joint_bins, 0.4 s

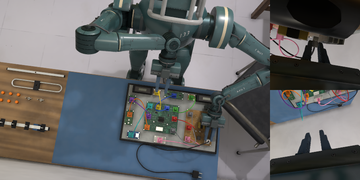R joints 134 15 -90 125 -92 91 111, 357 -2 339, 72 0 -69, 1 100 0, 26. L joints 51 69 -84 122 -6 -52 91, 505 283 53, 88 -1 -47, 1 100 0, 17. Torso joints 317. Base. Camera 603 -85 1420, -21 -2 -98, -14 99 1

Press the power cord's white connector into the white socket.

129 128 129 129 129 128 129 60 127 131 131 135 122 125 131 0 128 128 128 128
